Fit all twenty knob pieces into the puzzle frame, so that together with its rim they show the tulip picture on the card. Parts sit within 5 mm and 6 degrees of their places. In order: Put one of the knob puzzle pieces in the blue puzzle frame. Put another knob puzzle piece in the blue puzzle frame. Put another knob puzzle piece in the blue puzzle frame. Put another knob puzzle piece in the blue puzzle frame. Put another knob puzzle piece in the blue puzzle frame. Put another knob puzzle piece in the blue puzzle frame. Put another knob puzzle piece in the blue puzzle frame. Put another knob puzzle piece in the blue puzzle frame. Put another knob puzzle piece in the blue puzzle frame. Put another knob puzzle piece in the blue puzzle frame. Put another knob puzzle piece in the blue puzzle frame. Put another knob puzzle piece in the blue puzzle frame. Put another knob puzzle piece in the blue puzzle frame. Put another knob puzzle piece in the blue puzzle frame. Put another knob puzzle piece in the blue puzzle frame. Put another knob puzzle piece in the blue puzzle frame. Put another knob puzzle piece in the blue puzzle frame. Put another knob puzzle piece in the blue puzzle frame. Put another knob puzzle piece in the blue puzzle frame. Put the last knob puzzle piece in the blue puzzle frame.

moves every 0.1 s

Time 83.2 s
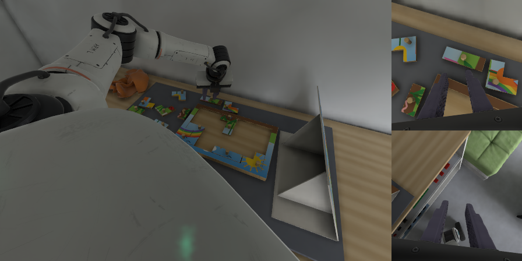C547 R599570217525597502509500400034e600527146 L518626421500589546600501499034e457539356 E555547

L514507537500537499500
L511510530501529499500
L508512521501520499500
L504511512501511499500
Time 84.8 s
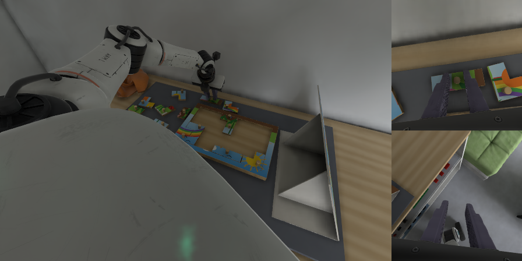C547 R599569217525597502509500400034e600527146 L522636434519588543591500459017e461545356 E555547

hold
hold
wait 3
L500490500
L500479499500499500500
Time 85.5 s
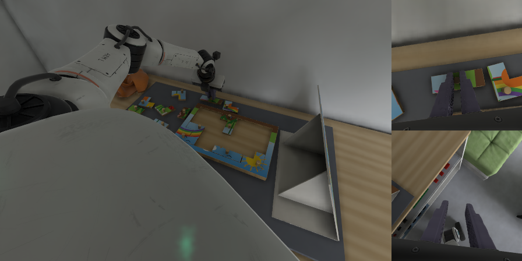C547 R599569217525597502509500400034e600527146 L522634433519588543591500458012e460544356 E555547

L497475496499494500500
L495478492499488500500
L492484486500479500500
L488491481500471500500
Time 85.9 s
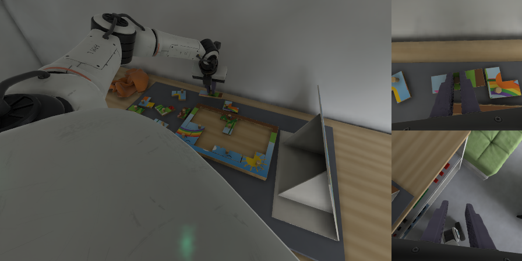C547 R600569217525597502509500400034e600527146 L520625430511588546597500477012e456539356 E555547

L486496477500466500500
L486499474500463500500
L486500473500462501500
L485501473499462501500e522497501
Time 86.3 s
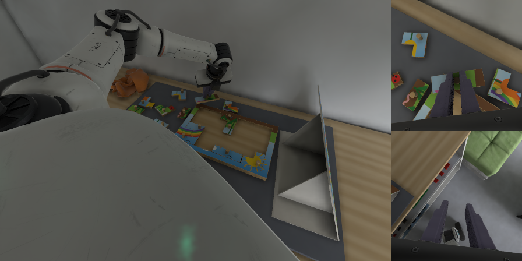C547 R599569217525597502509500400034e600527146 L513623419486588545595499530012e460538356 E555547

L485501472499461500500
L485501472500462500500
L487502474499466501500
L489502479499471500500
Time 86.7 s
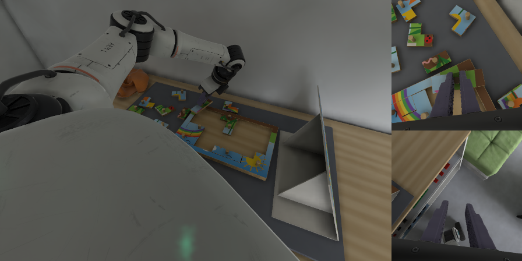C547 R599569217525597502509500400034e600527146 L507624407464588530564500577012e468539356 E555547

L493504485500479500500
L495508490500487500500
L498514495500494500500
L499518499
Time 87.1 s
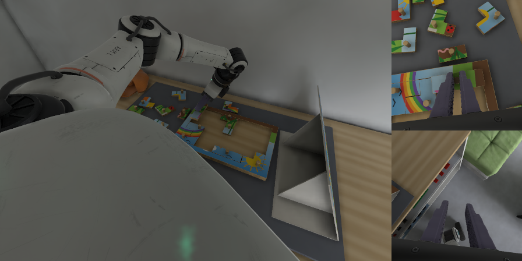C547 R599569217525597502509500400034e600527146 L504628402458588522545500589012e470541356 E555547

L500513500
hold
hold
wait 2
L500501501
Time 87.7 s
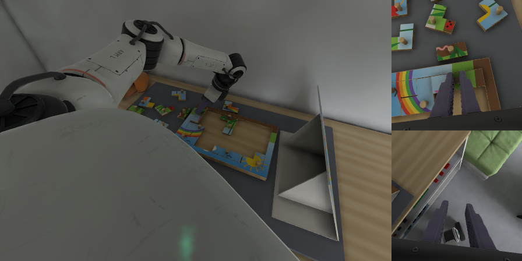C547 R599569217525597502509500400034e600527146 L504631402458588522545500589012e471543355 E555547

L500503500
L500505500
L500506500
L500505500
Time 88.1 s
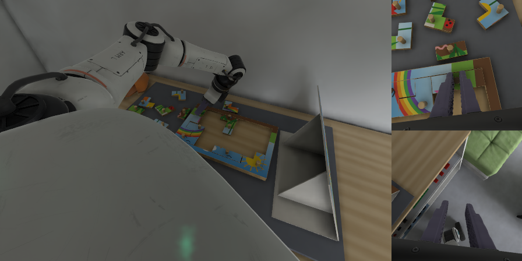C547 R599569217525597502509500400034e600527146 L504633402458588522545500589012e472544355 E555547

L500504500
L499502501
hold
hold
L499500501
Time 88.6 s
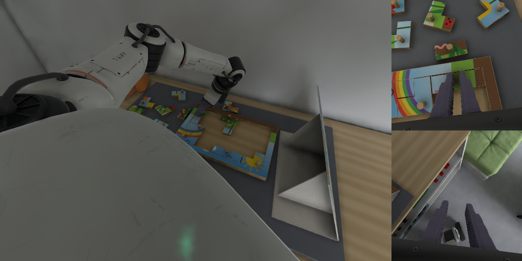C547 R599569217525597502509500400034e600527146 L504634403458588522545500589012e472544355 E555547

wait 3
L500500500500500500510
L500500500500500500509
hold
hold
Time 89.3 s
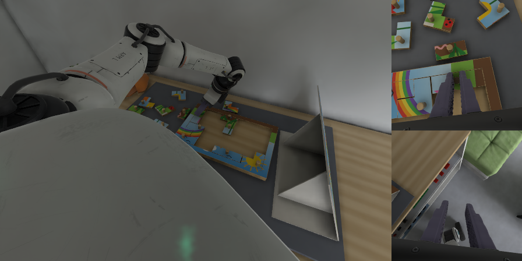C547 R599569217525597502509500400034e600527146 L504634403458588522545500589018e472544355 E555547

hold
hold
L500495500
L500486500
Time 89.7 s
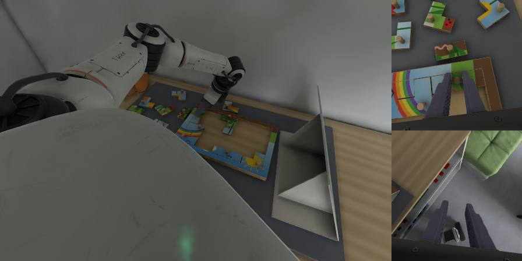C547 R599569217525597502509500400034e600527146 L504633403458588522545500589021e472544355 E555547

L497482497499501500500
L491485491499502499500
L481489484499503497513
L472492476498505496500
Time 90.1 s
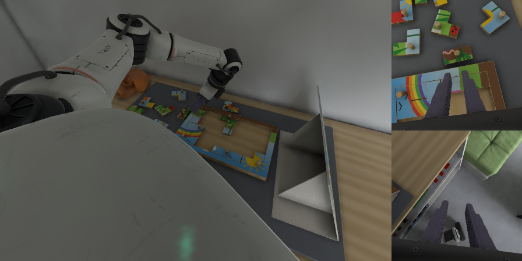C547 R599570217525597502509500400034e600527146 L499626399461589522548499588021e461539356 E555547

L465495470497507496500
L460499465496508495500
L458501463495508495500
L458501463495508495500
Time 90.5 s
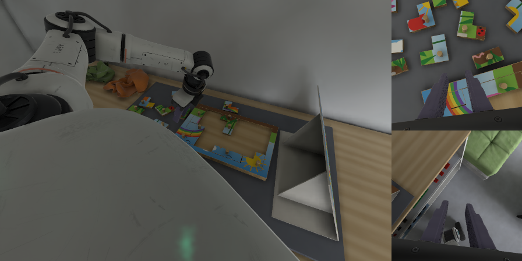C547 R600569217525597502509500400034e600527146 L483625384471593522558499581034e434538351 E555547

L458501463495508495500
L458502462495509495500e443503461
L458502462495509496500e446504455
L458501462494508496500e450504449
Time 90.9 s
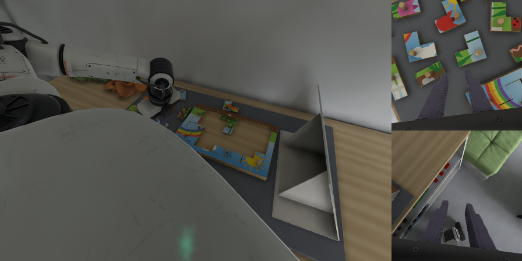C547 R600569217525597502509500400034e600527146 L464625368481596519569499572034e408539334 E555547

L458501463494508496500e454500443
L458501463495508496500e461497438
L460503465495508496500e470494439
L464508468495507497500
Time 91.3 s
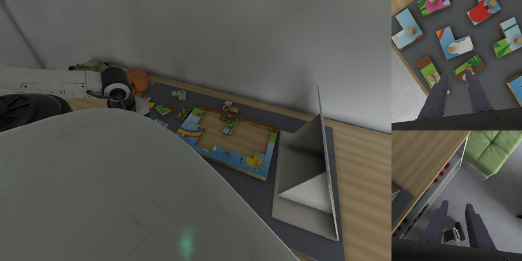C547 R600569217525597502509500400034e600527146 L445626352490599514578499563034e390538307 E555547

L472512475496505498500
L482514484497503499500
L489511491498502499500e498492491
Le500494498
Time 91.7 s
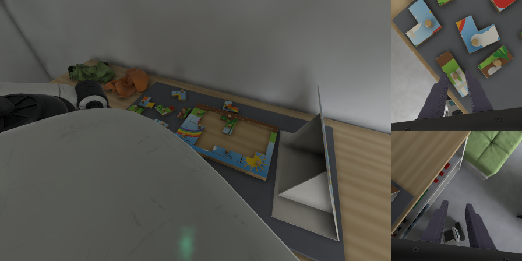C547 R600569217525597502509500400034e600527146 L436631344493599510581500558034e386534295 E555547

L499501499
hold
hold
L500507500
